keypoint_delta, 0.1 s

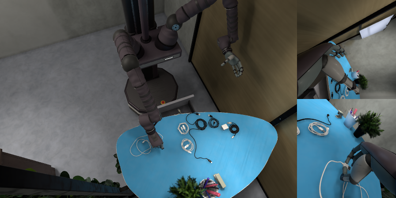R -11 1323 321, -1 100 -9, 55 -7 -83, 2, tips 17 28 122, 17 54 123, 7 38 66, -9 37 58, -23 36 52. L 489 1070 751, -41 -8 -91, -87 -27 42, 114, tips 15 24 137, 21 -109 141, 4 -109 141, -13 -110 136, -28 -111 118. Camera 2103, -5 89 45, 100 6 0

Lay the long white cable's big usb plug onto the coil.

R475439523528500483524497491t501509497i502490495m500500500r500500500l500500500 L500500500500500500500500500t500500500
